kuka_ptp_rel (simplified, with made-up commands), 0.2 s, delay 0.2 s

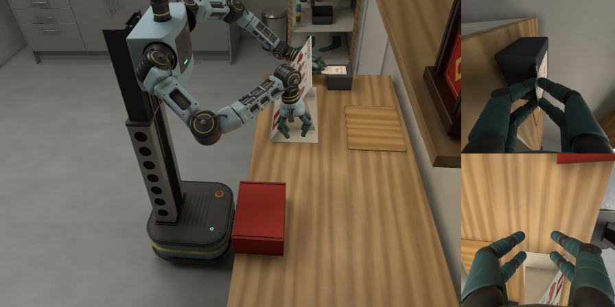R joints 54 40 -45 94 58 -103 -144, 540 -235 172, 14 0 -99, -99 -2 -14, 38, tips 19 -27 131, 19 27 131, -19 27 131, -19 -27 131. L joints 67 55 -112 63 -109 -30 20, 662 370 79, 90 -34 -26, 24 -9 97, 0, tips 19 6 131, 19 -7 130, -19 -5 131, -19 7 131. Torso joints 749. Base. Camera 528 -1324 1033, -15 74 -66, 99 14 -8

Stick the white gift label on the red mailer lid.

R: PTP_REL {A1 -0.11, A2 0.18, A3 0.09, A4 0.38, A5 0.07, A6 -0.06, A7 0.16}
L: PTP_REL {A1 1.73, A2 3.93, A3 0.71, A4 5.56, A5 0.33, A6 2.10, A7 -2.00}
